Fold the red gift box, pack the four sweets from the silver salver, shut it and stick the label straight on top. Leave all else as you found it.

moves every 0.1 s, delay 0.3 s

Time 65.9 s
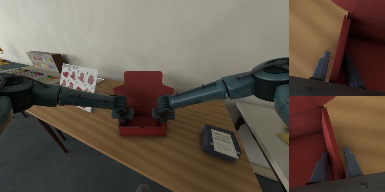C532 R530610359513588545599490491029e583523308 L471613363490589545599511501029e417531308

hold
hold
hold
hold
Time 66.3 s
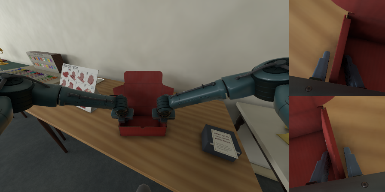C532 R530610359513588545599490491029e583523308 L471613363490589545599511501029e417531308

hold
hold
R503506504499499499497
R503508507499497499500e504512502
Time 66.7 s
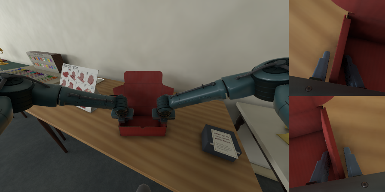C532 R531610359513588545599490491028e583523308 L471613363490589545599511501029e417531308

R504507506e507513501
R505506503e507510500
hold
R505504502500500499497
